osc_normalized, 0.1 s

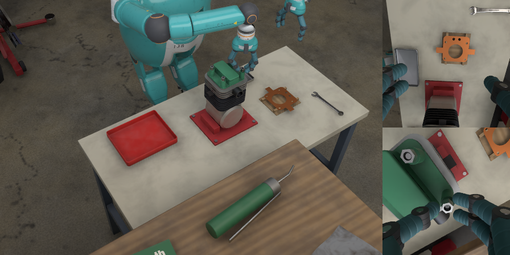R 490 17 299, 0 0 -100, 54 84 0, 15, tips 0 -17 145, 12 16 147, -12 16 147. L 455 279 339, 1 -1 -100, 100 -1 1, 95, tips 0 56 145, 12 -56 147, -12 -56 147. Base. Camera 1422 -826 1374, -55 36 -75, 56 83 -1

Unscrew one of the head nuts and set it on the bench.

[-0.002, 0.003, -0.002, -0.001, -0.004, -0.344, 0.75, 0.000, 0.000, 0.000, 0.000, 0.000, 0.000, 0.000, 0.000, 0.000, 0.000, 0.000, 0.000, 0.000, 0.000, 0.000, -0.50, 0.000, 0.000, 0.000, 0.000, 0.000, 0.000, 0.000, 0.000, 0.000, 0.000, 0.000, 0.000]
